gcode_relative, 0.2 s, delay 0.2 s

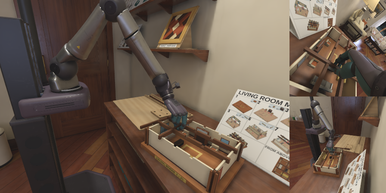R 493 -329 117, 0 -2 -100, 18 -98 2, 5, tips 15 37 124, 24 57 125, 6 57 125, -10 43 56, -22 42 51. Base. Camera 71 -766 460, 46 83 -32, 88 -48 2

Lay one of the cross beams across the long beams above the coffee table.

G91 G1 X-0.4 Y0.4 Z6.7 A0.0 B0.0 C0.0 S15.1
M100 (thumb) 0.0 -5.3 0.2
M100 (index) 0.3 4.6 0.0
M100 (middle) 0.1 4.4 0.0
